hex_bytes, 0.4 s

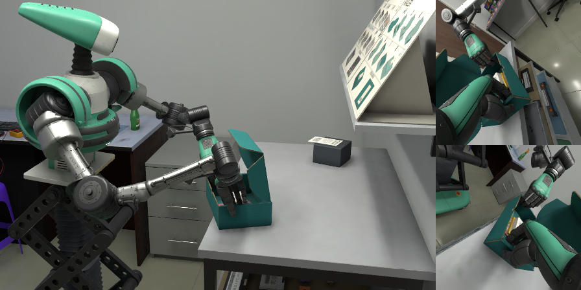R 35 581 1227, 28 96 5, -18 0 98, 6, tips 15 35 124, 21 55 126, 4 56 125, -13 56 121, -27 52 109. L -12 579 1446, 27 96 3, -16 2 99, 5, tips 15 -37 123, 21 -56 125, 5 -57 125, -13 -56 122, -27 -53 109. Base. Camera 636, 0 30 95, 100 1 0

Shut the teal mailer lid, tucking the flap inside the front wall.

7588E18258697E5969FFF80480C8048008008008008008008008008008008008006158C189386580897AFFF7FF80D80A8017F080B800800800800800800800800800800800800
